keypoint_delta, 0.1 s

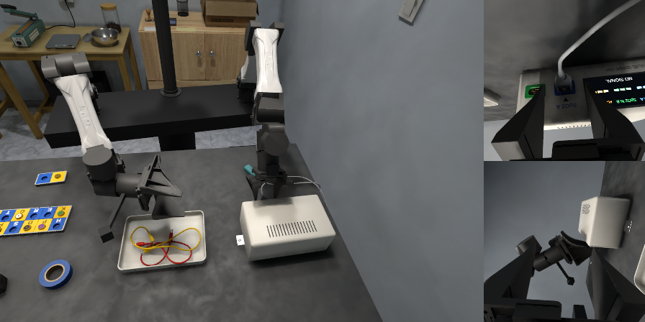R -103 495 342, 100 -1 -3, 1 100 1, 75. L 116 595 454, 11 82 -56, 99 -2 16, 55. Camera 657, 6 71 70, 100 -8 0

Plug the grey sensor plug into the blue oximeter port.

R500500500 L496479515508501505491502502
